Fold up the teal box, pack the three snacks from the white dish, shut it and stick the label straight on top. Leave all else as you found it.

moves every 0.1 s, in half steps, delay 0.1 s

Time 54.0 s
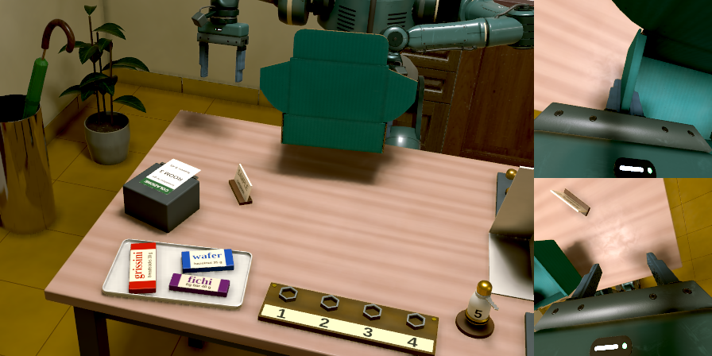C534 R475703651499596473405508531080e450664735 L580719615495589455401500512009e656664650

R399502517497468507500 L509498492
R399502517497468507500
R401502515497468507500
R401502515497468507500
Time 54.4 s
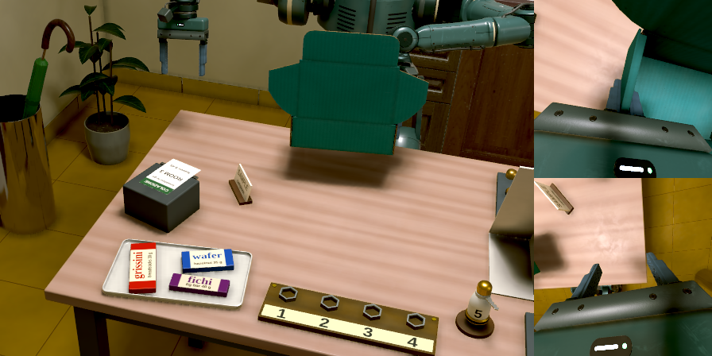C534 R456703654501596471401504510080e448672743 L581719614495589455401501511009e657664650

R409500515495470507500 L500500500500500502500
R445500510497482505500
R482500503
Re501494504
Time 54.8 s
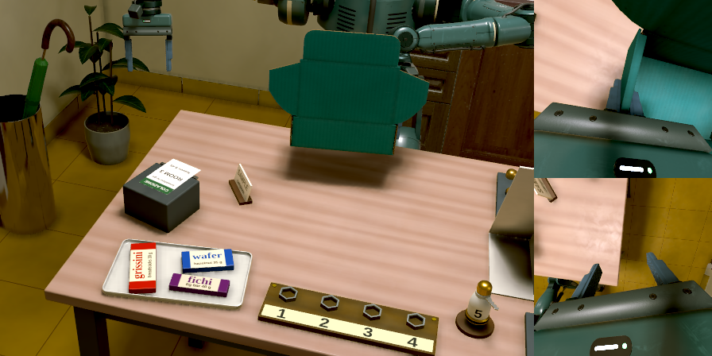C534 R440703657504595469400501492080e448674745 L581719614495589455401500511009e657664650

hold
hold
hold
hold
